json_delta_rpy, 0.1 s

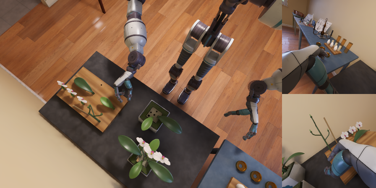R 598 -206 142, 57 63 -53, 73 -68 -2, 13, tips 21 35 153, 23 82 155, 8 54 93. L 342 422 131, 74 -27 -61, -35 -94 0, 119, tips 21 22 147, 30 -138 149, 6 -138 150. Base. Camera 786 56 1147, -26 -19 -95, -59 81 0

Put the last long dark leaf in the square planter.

{"right": {"position": {"x": 1.1, "y": -15.2, "z": -4.4}, "rotation": {"roll": 0.2, "pitch": -0.2, "yaw": -3.9}}}
